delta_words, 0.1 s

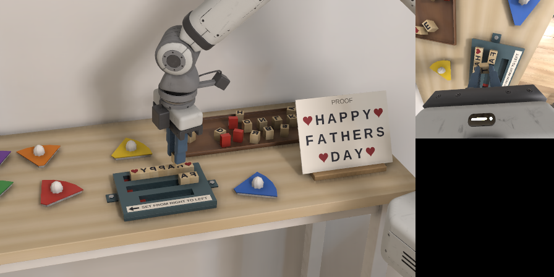R -52 666 1100, -3 99 11, 50 11 -86, 19. Base. Camera 743, 1 50 87, 100 -1 0

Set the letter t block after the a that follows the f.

R left 6 down 7 near 13 cw 13 tipleft 2 close 19 B500500500
